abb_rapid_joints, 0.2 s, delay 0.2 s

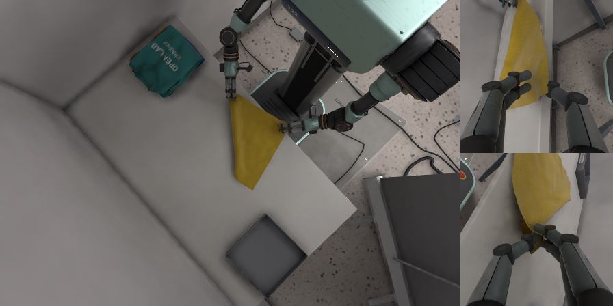R joints -34 5 86 80 -39 -97, 270 -143 51, 51 61 -60, 51 34 79, 0, tips 0 0 143, 12 4 148, -12 4 146. L joints -35 -1 63 123 -44 -130, 193 84 17, 68 -58 -46, -57 -2 -82, 11, tips 0 13 146, 12 -16 147, -12 -16 147. Torso joints 942. Base. Camera 524 115 1322, -7 -7 -99, -74 67 0
T_ROB_R: MoveAbsJ [-33.8,5.3,86.3,79.6,-39.2,-96.6], vmax, fine, tool0;
T_ROB_R: g_MoveTo 0.0;
T_ROB_R: Set_thumb [0.0,0.2,143.0];
T_ROB_R: Set_index [11.5,3.6,147.7];
T_ROB_R: Set_middle [-11.5,4.3,145.9];
T_ROB_L: MoveAbsJ [-34.7,-0.6,63.0,122.9,-44.3,-130.4], vmax, fine, tool0;
T_ROB_L: g_MoveTo 11.2;
T_ROB_L: Set_thumb [0.0,12.6,145.7];
T_ROB_L: Set_index [11.5,-15.7,146.7];
T_ROB_L: Set_middle [-11.5,-15.8,146.6];
Set_torso [941.6];
Set_base [0.0,0.0,0.0];

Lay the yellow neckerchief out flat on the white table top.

T_ROB_R: MoveAbsJ [-33.8,5.3,86.3,79.7,-39.1,-96.6], vmax, fine, tool0;
T_ROB_R: g_MoveTo 0.4;
T_ROB_R: Set_thumb [0.0,23.5,127.1];
T_ROB_R: Set_index [11.5,-20.9,133.2];
T_ROB_R: Set_middle [-11.5,-17.4,133.9];
T_ROB_L: MoveAbsJ [-34.1,-0.6,61.4,123.7,-44.8,-131.6], vmax, fine, tool0;
T_ROB_L: g_MoveTo 0.0;
T_ROB_L: Set_thumb [0.0,3.6,145.7];
T_ROB_L: Set_index [11.5,-8.0,146.7];
T_ROB_L: Set_middle [-11.5,-8.1,146.6];
